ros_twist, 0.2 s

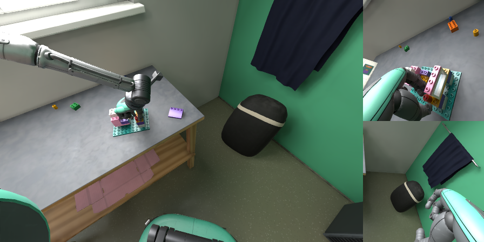R 380 -298 355, 1 0 -100, 100 0 1, 28, tips 16 17 107, 16 76 108, 7 43 74, -10 40 66, -22 40 59. L 490 295 74, 2 1 -100, -28 -96 -2, 21, tips 15 -28 125, 24 -65 126, 7 -65 126, -10 -40 66, -22 -40 58. Base. Head 12 40. Camera 174 18 509, 59 16 -79, 20 -98 -5

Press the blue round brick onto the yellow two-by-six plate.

right_twist: {linear: {x: 0.000, y: 0.000, z: 0.000}, angular: {x: 0.00, y: 0.00, z: 0.00}}
right_gripper: {position: 0.028}
right_thumb: {thumb_x: 0.000, thumb_y: 0.000, thumb_z: 0.000}
right_index: {index_x: 0.000, index_y: 0.000, index_z: 0.000}
right_middle: {middle_x: 0.000, middle_y: 0.000, middle_z: 0.000}
right_ring: {ring_x: 0.000, ring_y: 0.000, ring_z: 0.000}
right_little: {little_x: 0.000, little_y: 0.000, little_z: 0.000}
left_twist: {linear: {x: -0.004, y: -0.001, z: 0.054}, angular: {x: 0.00, y: 0.00, z: 0.00}}
left_gripper: {position: 0.021}
left_thumb: {thumb_x: 0.000, thumb_y: 0.000, thumb_z: 0.000}
left_index: {index_x: 0.000, index_y: 0.000, index_z: 0.000}
left_middle: {middle_x: 0.000, middle_y: 0.000, middle_z: 0.000}
left_ring: {ring_x: 0.000, ring_y: 0.000, ring_z: 0.000}
left_little: {little_x: 0.004, little_y: 0.001, little_z: 0.005}
cmd_vel: {linear: {x: 0.000, y: 0.000}, angular: {z: 0.00}}
head: {pan: 0.00, tilt: 0.00}
